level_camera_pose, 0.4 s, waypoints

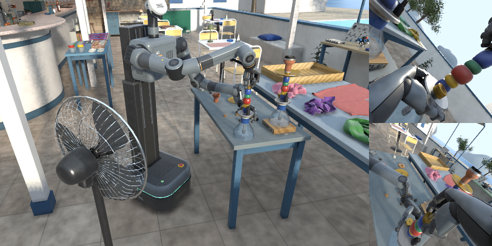R 349 470 1375, -6 100 6, 71 0 70, 28, tips 17 22 124, 25 66 125, 6 66 125, -13 41 67. L 348 649 1385, -51 9 -86, -86 -11 50, 80, tips 19 -1 126, 29 -105 124, 6 -88 125, -17 -97 121. Base. Camera 1492, -1 45 89, 100 1 0
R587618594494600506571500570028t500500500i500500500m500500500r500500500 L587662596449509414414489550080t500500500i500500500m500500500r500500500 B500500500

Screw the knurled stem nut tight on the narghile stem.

R587618593496600507595502532008t502527492i499490497m500491496r500500497 L587663596450509414414489549065t502460498i496529505m500501500 B500500499
